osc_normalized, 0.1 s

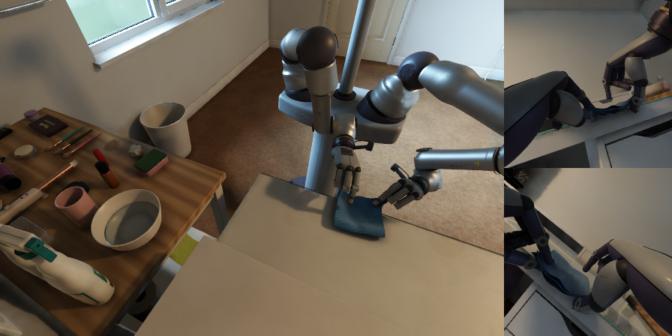R 433 164 769, 64 20 -74, 69 28 67, 35, tips 17 6 137, 25 78 138, 5 37 99, -11 30 89. L 400 251 752, 80 -49 -35, -42 -4 -90, 0, tips 16 -42 138, 23 -57 139, 6 -33 82, -11 -28 70. Camera 924 191 1358, -56 -40 -73, -54 84 -5

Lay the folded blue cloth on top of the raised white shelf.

[-0.002, -0.002, 0.002, 0.000, 0.000, 0.000, 0.37, 0.000, 0.000, 0.000, -0.001, -0.010, 0.000, 0.000, 0.000, 0.000, 0.000, 0.000, 0.000, 0.002, -0.002, 0.006, 0.000, 0.000, 0.000, 1.00, 0.000, 0.000, 0.000, 0.000, 0.000, 0.000, 0.000, 0.000, 0.000, 0.000, 0.000, 0.000]
